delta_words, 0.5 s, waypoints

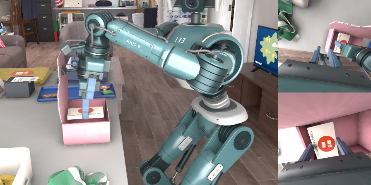R -185 396 990, -9 100 -1, -15 -1 99, 73. L -143 283 856, -20 96 18, -14 -21 97, 28. Base. Camera 485, 0 32 95, 100 0 0

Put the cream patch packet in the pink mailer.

R left 3 down 68 near 3 tipaway 0 close 2 L right 0 B500500500
